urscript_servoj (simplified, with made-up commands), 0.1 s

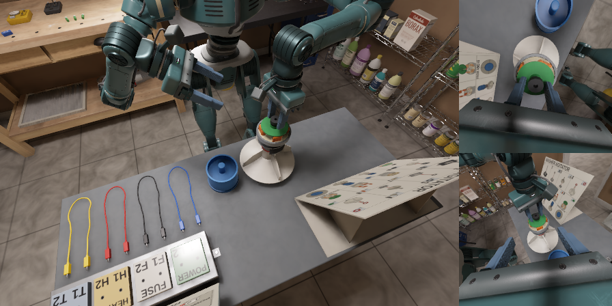R joints 27 38 -2 126 -91 89 -21, 407 -151 351, 27 78 -56, 94 -33 -1, 88. L joints 85 13 -85 88 -95 93 -11, 460 -2 242, 1 0 -100, -100 -9 -1, 38. Torso joints 440. Base. Camera 792 -253 676, -53 17 -83, 35 94 -3
right: servoj([0.4637, 0.6603, -0.0304, 2.1987, -1.5931, 1.5576, -0.3691])
right: rq_move(52)
left: servoj([1.4900, 0.2322, -1.4828, 1.5288, -1.6608, 1.6290, -0.1903])
left: rq_move(167)
set_torso([0.440])
set_base([0.000, 0.000, 0.0000])

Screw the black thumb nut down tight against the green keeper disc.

left: servoj([1.4789, 0.2346, -1.4687, 1.5316, -1.6690, 1.6367, 0.2887])
